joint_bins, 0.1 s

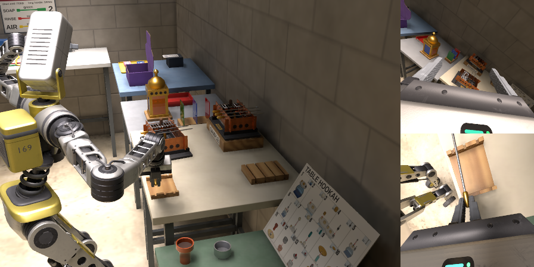R joints 104 98 -109 136 -86 68 -26, 303 -288 913, 17 32 -93, 89 -46 0, 10. L joints 68 104 18 142 -73 82 71, 253 277 1300, 97 -4 -23, 2 -96 29, 110. Torso joints 377. Base. Camera -352 -1465 1705, 54 74 -41, 81 -59 -1

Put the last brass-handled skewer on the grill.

129 115 132 132 122 126 160 1 128 128 128 128 128 128 128 255 128 128 128 128
